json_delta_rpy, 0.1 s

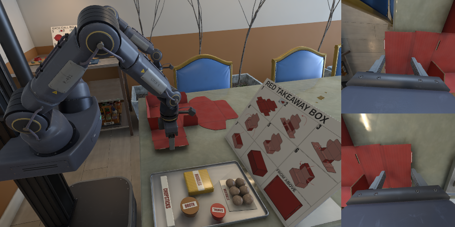R 486 -116 35, 0 12 -99, 0 -99 -12, 71. L 484 369 36, 0 -12 -99, 0 -99 12, 72. Base. Camera 421 -770 571, 9 85 -52, 99 -14 -5

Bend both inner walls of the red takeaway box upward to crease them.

{"right": {"position": {"x": 0.5, "y": 4.7, "z": 15.6}, "rotation": {"roll": 1.7, "pitch": 0.3, "yaw": 0.0}, "grip": 0.63}, "left": {"position": {"x": -0.9, "y": -5.4, "z": 16.0}, "rotation": {"roll": -1.7, "pitch": -0.2, "yaw": 0.1}, "grip": 0.64}}
